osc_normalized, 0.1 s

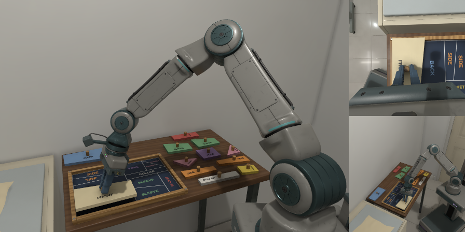R 551 -196 63, 30 16 -94, 47 -88 0, 14. Base. Camera 340 449 554, 0 -93 -36, -100 -1 2

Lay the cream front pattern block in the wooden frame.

[0.000, 0.001, -0.003, 0.000, 0.001, 0.003, 1.00, 0.000, 0.000, 0.000]
